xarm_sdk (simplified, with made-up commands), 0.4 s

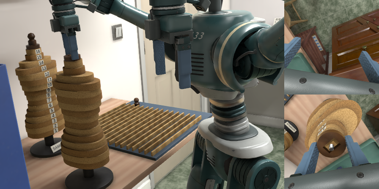R 451 -140 451, -3 0 -100, -16 99 1, 50. L 316 327 468, 0 0 -100, 0 100 0, 110. Base. Camera 582 963 654, -29 -91 -31, -94 32 -8
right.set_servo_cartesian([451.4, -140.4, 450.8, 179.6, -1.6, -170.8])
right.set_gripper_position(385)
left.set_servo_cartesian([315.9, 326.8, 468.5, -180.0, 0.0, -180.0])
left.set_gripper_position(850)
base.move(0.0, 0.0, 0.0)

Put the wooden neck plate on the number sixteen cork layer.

right.set_servo_cartesian([451.3, -141.3, 450.8, 180.3, -1.8, -181.4])
right.set_gripper_position(312)
left.set_servo_cartesian([316.0, 326.7, 468.5, -180.0, 0.0, -180.0])
base.move(0.0, 0.1, 0.0)
